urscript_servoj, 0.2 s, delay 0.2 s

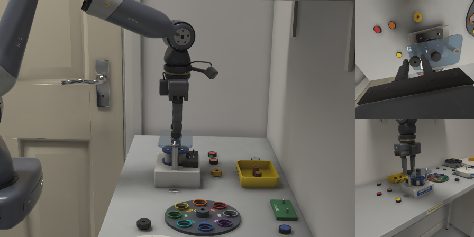R joints -14 34 80 0 67 12, 519 114 974, -1 0 -100, 4 -100 0, 33. Torso joints 483. Camera 499 -1178 1340, 2 96 -26, 100 -1 1
servoj([-0.2416, 0.5852, 1.3919, 0.0017, 1.1689, 0.2036])
rq_move(178)
set_torso([0.483])

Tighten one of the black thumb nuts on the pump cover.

servoj([-0.2453, 0.5855, 1.3901, -0.0042, 1.1719, -0.6524])
